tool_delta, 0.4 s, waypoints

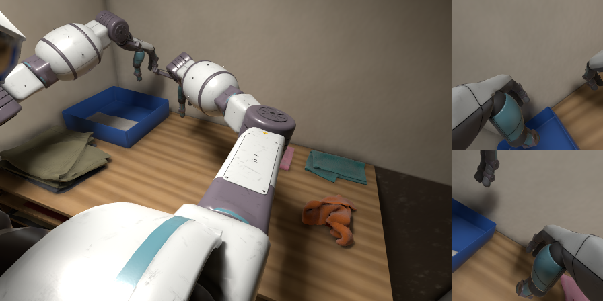R -118 527 1022, -7 99 8, 32 -6 95, 73, tips 21 11 153, 30 105 155, 6 105 155. L -306 423 1119, -1 98 19, -40 17 -90, 73, tips 22 -11 153, 30 -104 155, 6 -105 155. Base. Camera 683, 5 58 81, 100 -9 0

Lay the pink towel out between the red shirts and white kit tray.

R504498499500500500501t500501500i500500500m500500500 L497502499499499500501t500500500i500500500m500500500 B503482447
